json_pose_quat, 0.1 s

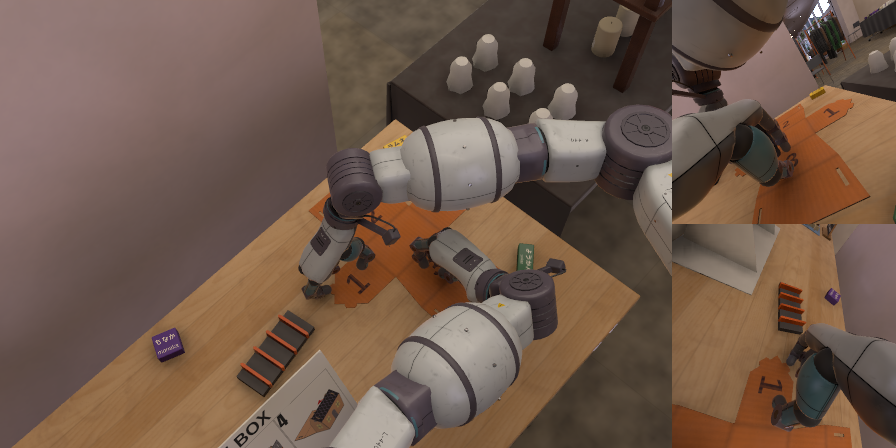R 801 -236 20, -14 -23 -96, 47 84 -27, 37, tips 22 19 142, 22 99 143, 8 54 93. L 661 -336 29, 38 -10 -92, -89 24 -39, 16, tips 22 -40 152, 30 -76 155, 6 -77 154. Base. Camera 435 213 1192, 32 -40 -86, -85 -51 -8
{"right": {"position": [0.801, -0.236, 0.020], "rotation": [0.041, -0.254, -0.957, 0.132], "gripper": 0.037, "thumb": [0.022, 0.019, 0.142], "index": [0.022, 0.099, 0.143], "middle": [0.008, 0.054, 0.093]}, "left": {"position": [0.661, -0.336, 0.029], "rotation": [0.122, -0.598, 0.777, -0.157], "gripper": 0.016, "thumb": [0.022, -0.040, 0.152], "index": [0.030, -0.076, 0.155], "middle": [0.006, -0.077, 0.154]}, "base": [0.000, 0.000, 0.000]}

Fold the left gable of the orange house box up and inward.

{"right": {"position": [0.799, -0.239, 0.024], "rotation": [0.042, -0.253, -0.957, 0.133], "gripper": 0.036, "thumb": [0.022, 0.018, 0.142], "index": [0.023, 0.096, 0.143]}, "left": {"position": [0.661, -0.337, 0.016], "rotation": [0.124, -0.597, 0.777, -0.155], "gripper": 0.037, "thumb": [0.023, -0.019, 0.155], "index": [0.030, -0.076, 0.154]}}
